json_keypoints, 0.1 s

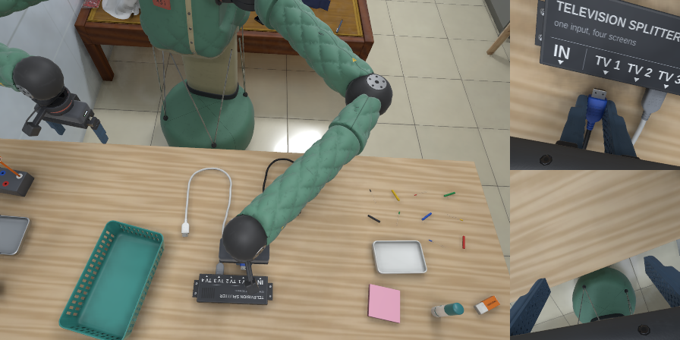R 690 -81 125, 0 0 -100, 0 -100 0, 110. L 898 403 22, 0 0 -100, 17 -98 -1, 19. Camera 1077 433 869, -46 -6 -89, -20 98 4
{"right": {"points": [689.9, -80.8, 244.9, 689.7, -16.1, 124.7, 689.6, -146.1, 125.1]}, "left": {"points": [898.3, 402.5, 141.9, 901.3, 384.0, 21.8, 894.6, 422.1, 22.0]}}

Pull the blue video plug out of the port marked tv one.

{"right": {"points": [689.9, -80.7, 245.0, 689.6, -16.0, 124.9, 689.6, -146.0, 125.2]}, "left": {"points": [887.9, 407.5, 182.7, 889.4, 398.2, 62.7, 885.9, 417.9, 62.8]}}
